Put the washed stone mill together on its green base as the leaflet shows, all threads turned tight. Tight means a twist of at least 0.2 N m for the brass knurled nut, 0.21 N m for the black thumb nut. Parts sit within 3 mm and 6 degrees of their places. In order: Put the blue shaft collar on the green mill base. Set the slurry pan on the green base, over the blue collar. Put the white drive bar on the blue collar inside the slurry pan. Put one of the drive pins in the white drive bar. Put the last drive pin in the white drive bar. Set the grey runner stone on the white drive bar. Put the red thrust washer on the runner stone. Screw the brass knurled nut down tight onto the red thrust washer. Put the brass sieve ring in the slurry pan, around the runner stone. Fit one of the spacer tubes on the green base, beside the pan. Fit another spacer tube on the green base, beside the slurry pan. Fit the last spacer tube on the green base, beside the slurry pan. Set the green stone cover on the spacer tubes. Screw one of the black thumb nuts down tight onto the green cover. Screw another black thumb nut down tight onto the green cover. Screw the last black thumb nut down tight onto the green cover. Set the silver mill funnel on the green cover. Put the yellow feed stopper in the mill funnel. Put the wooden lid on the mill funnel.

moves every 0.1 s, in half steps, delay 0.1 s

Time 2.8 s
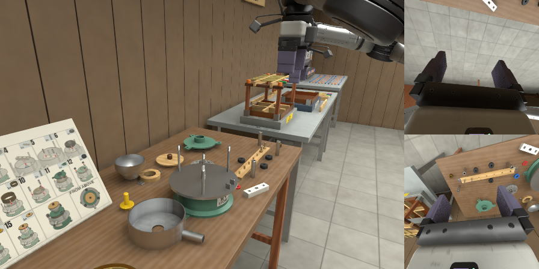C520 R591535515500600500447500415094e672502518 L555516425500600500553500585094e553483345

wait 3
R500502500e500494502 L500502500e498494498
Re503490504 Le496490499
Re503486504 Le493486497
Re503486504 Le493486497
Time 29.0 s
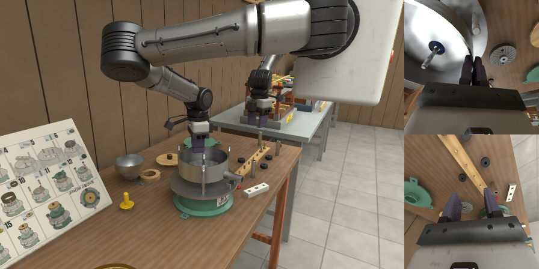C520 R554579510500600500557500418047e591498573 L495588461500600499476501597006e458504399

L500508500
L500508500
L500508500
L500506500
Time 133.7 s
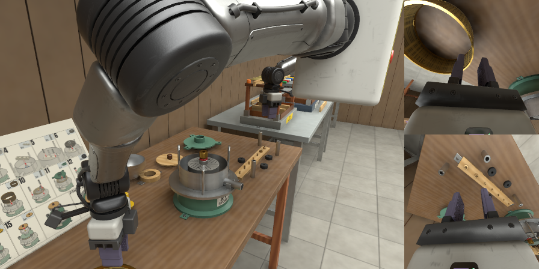C520 R574579542500600500534500406037e644501570 L455604359501600500501500600030e487498313

L500532500
L500524500
L500514500
hold
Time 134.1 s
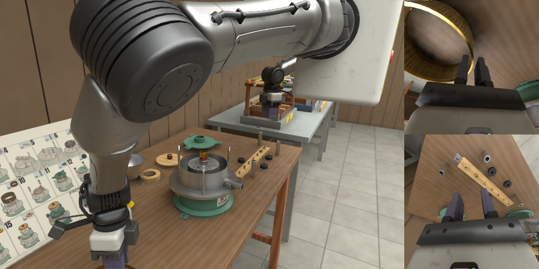C520 R574579542500600500534500406037e644501570 L455609359501600500502500600007e484500316

hold
hold
L500484500
L500464502
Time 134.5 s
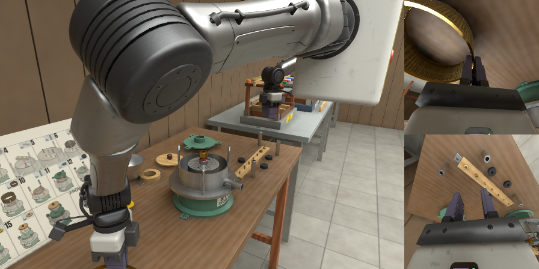C520 R574579542500600500534500406037e644501570 L455608359501600500502500600005e485500315

L501438506
L505418513
L512408530
L520408545
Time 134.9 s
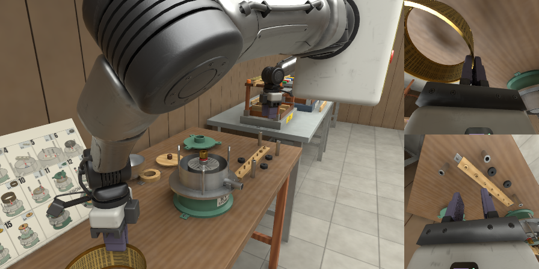C520 R574579542500600500534500406037e644501570 L456592362500600500502500600004e492496309

L524416558
L528426568
L535434579
L537442582
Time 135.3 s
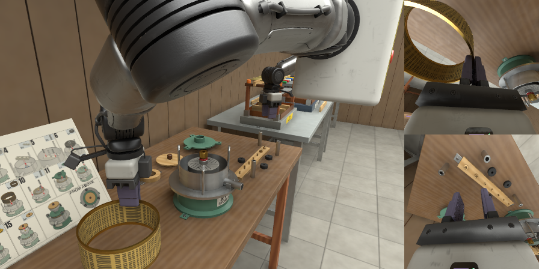C520 R574579542500600500534500406037e644501570 L463576376500600500502500600005e492494309

L536448586
L539456588
L539462592e437498562
L540466594
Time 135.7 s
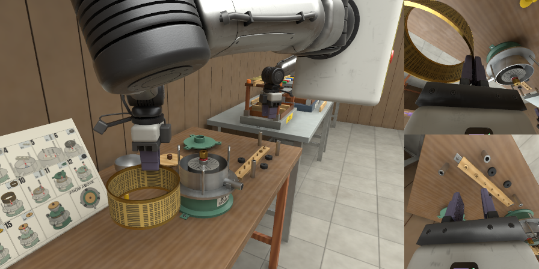C520 R574579542500600500534500406037e644501570 L471566395500600500502500600005e481494318

L540468594498500500500
L542474595
L543478597
L543482597
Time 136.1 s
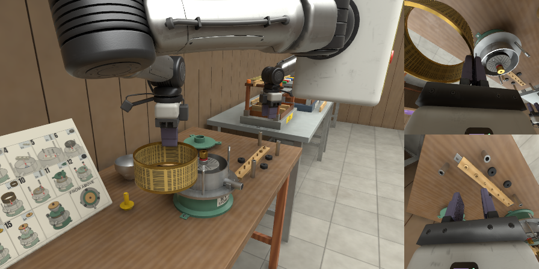C520 R574579542500600500534500406037e644501570 L480560416500600499502501600005e467494338

L543484597e449500617
L545488597e456496623
L543492597e467502625
L543498597e477508625
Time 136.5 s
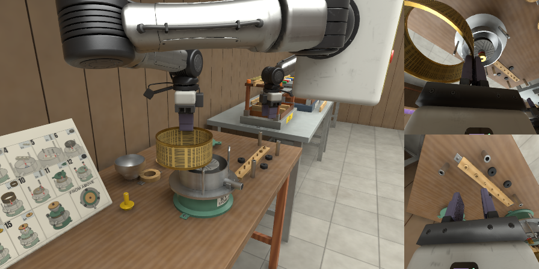C520 R574579542500600500534500406037e644501570 L489558437500600499502501600005e457495364

L543504597e485508624
L542510593498500498500
L537520578
L527528560500500500500
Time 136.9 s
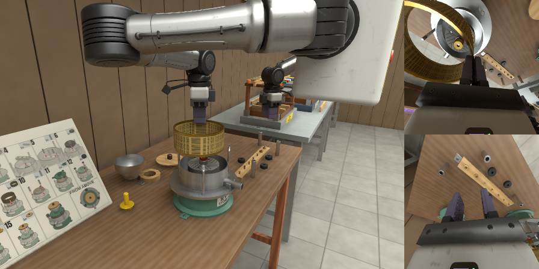C520 R574579542500600500534500406037e644501570 L498560457501600498502502600005e456498389

L515544532
L504552509
L500546498
L500532498
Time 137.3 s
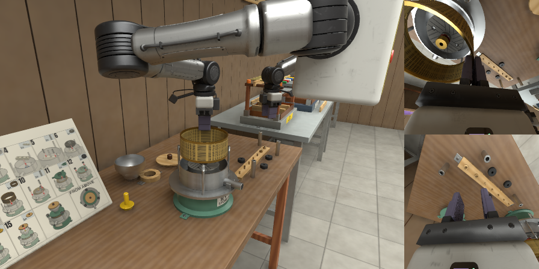C520 R574579542500600500534500406037e644501570 L500570461501600498502502600005e457505394

L500518500
L498510500
hold
L500502498
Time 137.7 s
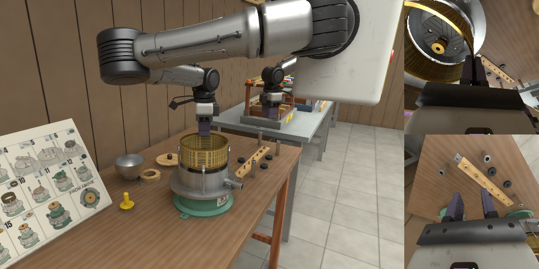C520 R574579542500600500534500406037e644501570 L500573461501600498502502600004e458507394

hold
L500500500
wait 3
L500504500
L500508500
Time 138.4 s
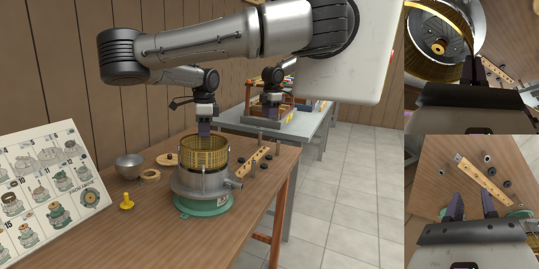C520 R574579542500600500534500406037e644501570 L500573461501600498502502600004e458507394

L500510500e501500504
L500510500e501500504
L500510500e500502502
L500510500
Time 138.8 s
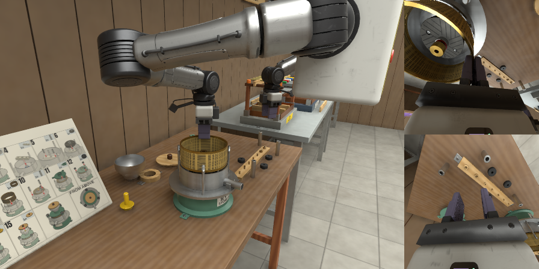C520 R574579542500600500534500406037e644501570 L500575461501600498502502600004e458508395

L500506500
hold
hold
hold
L500514500
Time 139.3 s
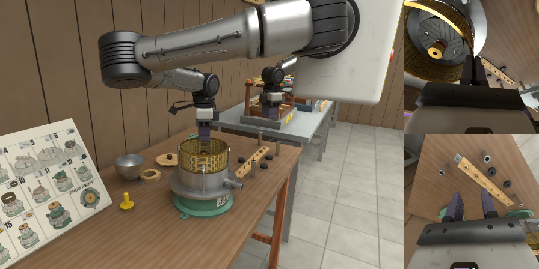C520 R574579542500600500534500406037e644501570 L500577461501600498502502600004e458508395

L500530498
L500542498
L500546500
L500538500
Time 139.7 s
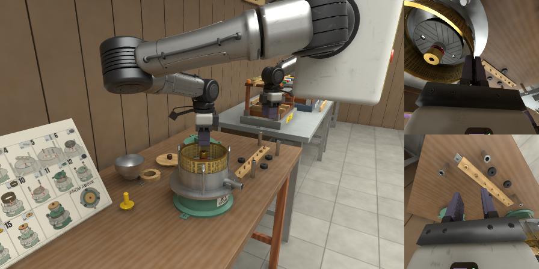C520 R574579542500600500534500406037e644501570 L500584461501600498502502600004e459513395

L500526500
L500512500
hold
hold
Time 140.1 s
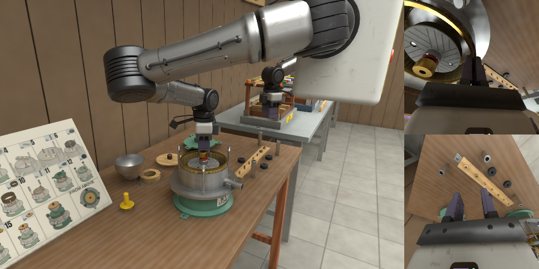C520 R574579542500600500534500406037e644501570 L500588461501600498502502600005e460516395

L500500498500500500513
hold
hold
hold
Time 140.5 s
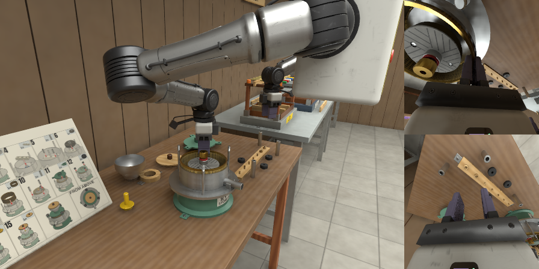C520 R574579542500600500534500406037e644501570 L500588460501600499502501600012e460516395

hold
hold
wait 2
R495502487 L500484502
R488506472 L498464498500500500512e494476499
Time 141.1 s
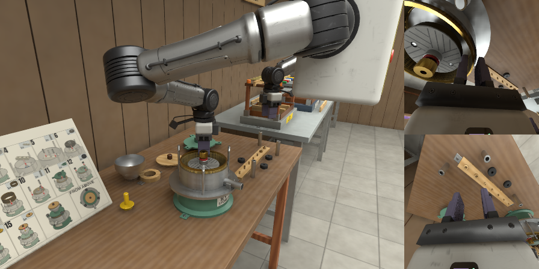C520 R574579542500600500534500406037e643501570 L500588460501600498502502600018e460515395

R479510449 L483446485e488460480
R471514430 L467440468500498500500e484452454
R464518416e417540513 L446448448500494500500
R463520412 L431462431500492500500
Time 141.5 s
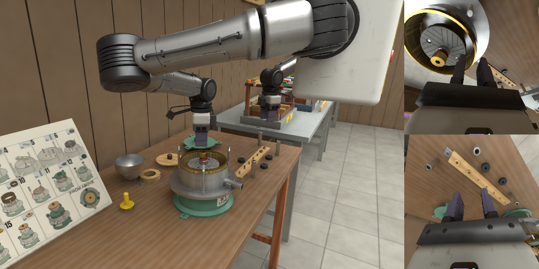C520 R569582530500600500534500406037e631508572 L495577456501600499501501600030e457506386

R463520410 L423474422500492500500
R463522408 L422482420500492500500
R463524408 L420488420500492500500
R463524410 L419492423500492500500e519476406
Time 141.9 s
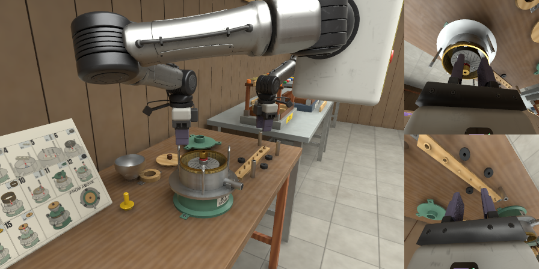C520 R561586511500600500534500406037e609522570 L479571440501600499494501600030e458500362

R463526412 L418498421500492500500e524478409
R464528414 L420500420500492502500e528486419
R467530419 L422502420500492502500e530488426
R473532430 L420506420500492500500
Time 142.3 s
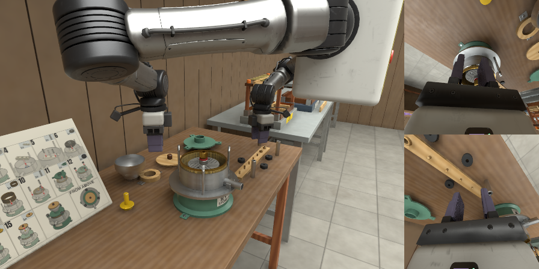C520 R553592492500600500534500406037e590535561 L462571423500600499489501599030e464497344

R482526453 L418508421500492500500
R490518473 L421508422500492500500
R496510491 L421512424500490502500
R497508496 L421516422500490502500
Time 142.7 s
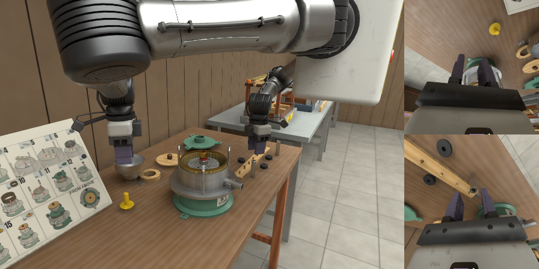C520 R549597482500600500534500406037e584541556 L444572406501600500483500598030e470496333

L425518426500492500500
R500504500 L433520432500494500500e508500488
L449522451e502498498
L467520470500496502500
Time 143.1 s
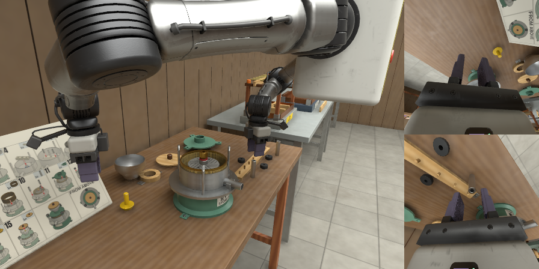C520 R549598482500600500534500406037e584541556 L429577390501600500477500597030e472497330

L487514486
L497506496
hold
hold
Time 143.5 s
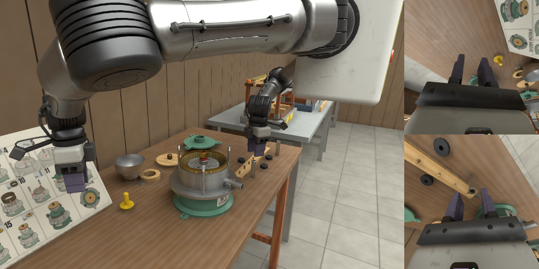C520 R549598482500600500534500406037e584541555 L426579388500600500476500597030e472497330

hold
R502512500
R502526500
R502536498e499510494
R500538498500500500463
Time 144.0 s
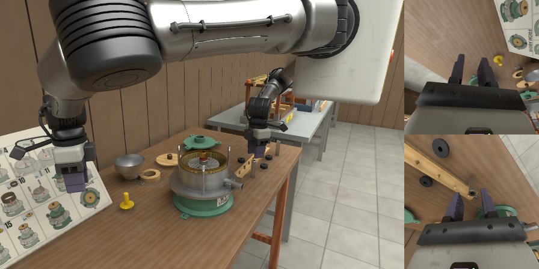C520 R549602482500600500534500406037e584543555 L426579388500600500476500597030e472497330

R498534500
R500528500
R502516500
hold
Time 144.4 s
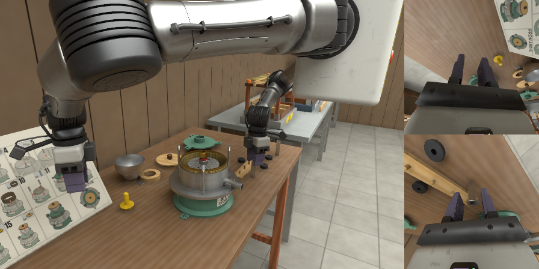C520 R549609482500600500534500406036e585545553 L426579388500600500476500597030e472497330

hold
hold
hold
hold
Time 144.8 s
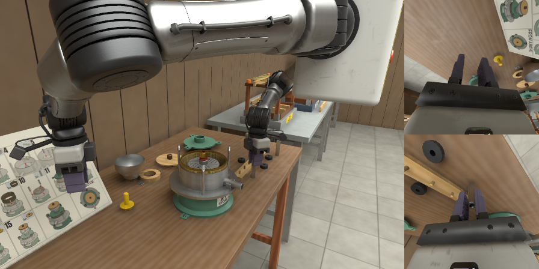C520 R549609482500600500534500406016e585545553 L426579388500600500476500597030e472497330

hold
R498486500
R498468500
R498444498500498500500
R495426495
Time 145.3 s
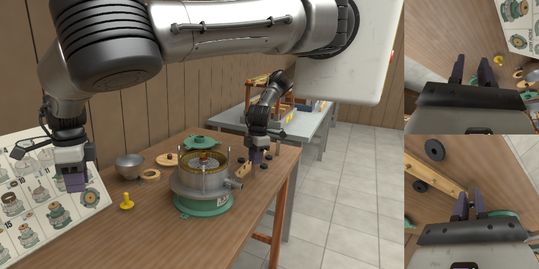C520 R549604482500600500534500406016e584542555 L426579388500600500476500597030e472497330

R487414486500498500500
R477410476500496500500e446470495
R467412468500494500500e432470486
R459418461500494500500e423472475
